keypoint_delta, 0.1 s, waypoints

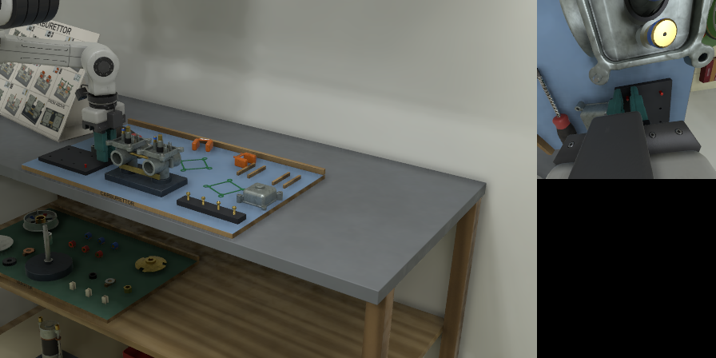R -372 667 1686, 0 100 0, -54 0 -84, 16. Base. Camera 705, 1 39 92, 100 -2 0

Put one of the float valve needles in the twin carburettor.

R499500500493499489508499514 B500501500
